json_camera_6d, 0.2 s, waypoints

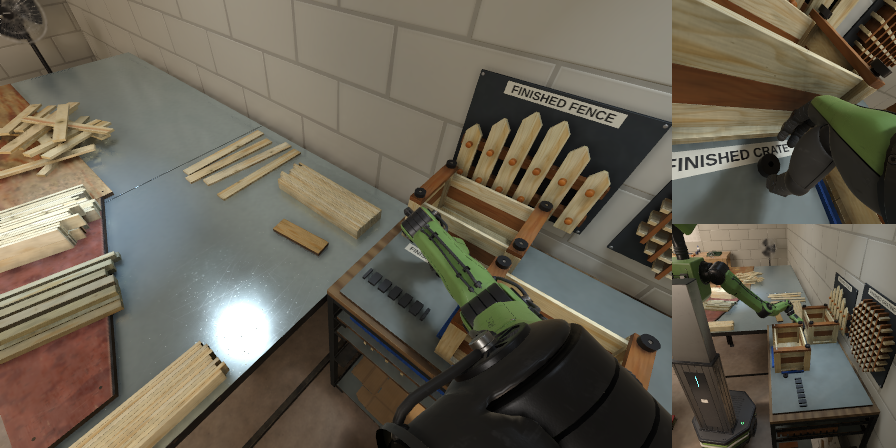R 303 114 891, 4 69 72, 99 -13 6, 48, tips 15 16 124, 24 78 125, 6 78 125, -10 40 66. Base. Head -35 47. Camera 1632, 0 -68 -73
{"arm": {"position": [0.303, 0.114, 0.891], "rotation": [-0.133, -0.714, 0.687, 0.990, -0.126, 0.060], "gripper": 0.048, "thumb": [0.015, 0.016, 0.124], "index": [0.024, 0.078, 0.125], "middle": [0.006, 0.078, 0.125], "ring": [-0.010, 0.040, 0.066]}, "base": [0.000, 0.000, 0.000], "head": [-0.614, 0.819]}

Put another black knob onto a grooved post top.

{"arm": {"position": [0.303, 0.117, 0.894], "rotation": [-0.133, -0.714, 0.687, 0.990, -0.128, 0.059], "gripper": 0.048, "thumb": [0.015, 0.015, 0.124], "index": [0.024, 0.078, 0.125], "middle": [0.005, 0.079, 0.124], "ring": [-0.010, 0.041, 0.066]}, "base": [0.000, 0.000, 0.000], "head": [-0.613, 0.819]}
